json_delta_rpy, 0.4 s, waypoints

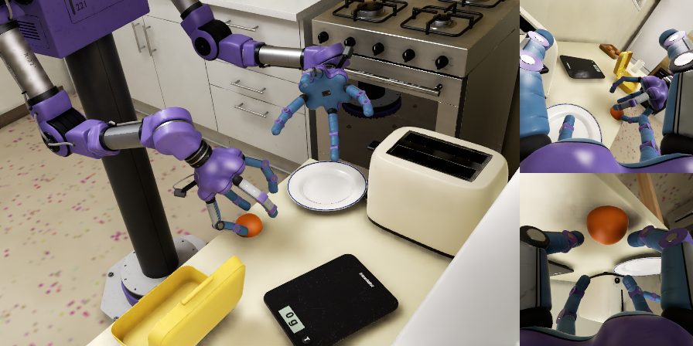R 679 -188 61, 48 29 -83, 14 91 39, 98, tips 0 -60 178, 58 0 178, 0 58 178, -58 0 178. L 749 3 204, 36 -93 -8, -21 -17 96, 195, tips 0 110 179, 110 0 179, 0 -110 179, -110 0 179. Camera 1239 -896 832, -49 64 -60, 84 54 -11

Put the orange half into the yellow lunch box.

{"right": {"position": {"x": -0.4, "y": 0.2, "z": -16.7}, "rotation": {"roll": 0.2, "pitch": -0.1, "yaw": -0.2}, "grip": 0.57, "thumb": {"thumb_x": 0.0, "thumb_y": -6.0, "thumb_z": 0.5}, "index": {"index_x": 7.8, "index_y": 0.0, "index_z": 0.9}, "middle": {"middle_x": 0.0, "middle_y": 7.8, "middle_z": 0.9}, "ring": {"ring_x": -7.8, "ring_y": 0.0, "ring_z": 0.9}}, "left": {"position": {"x": -0.1, "y": 0.0, "z": 0.1}}}
